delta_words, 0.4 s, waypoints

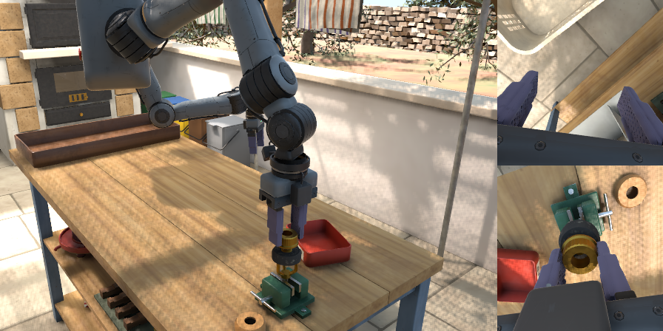R 73 421 744, -1 100 0, -84 0 -54, 40. L 38 591 1751, 8 100 -4, -30 -1 -95, 94. Camera 1370, 0 36 93, 100 -1 0

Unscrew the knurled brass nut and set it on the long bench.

R left 35 up 10 away 27 cw 26 close 10 L near 1
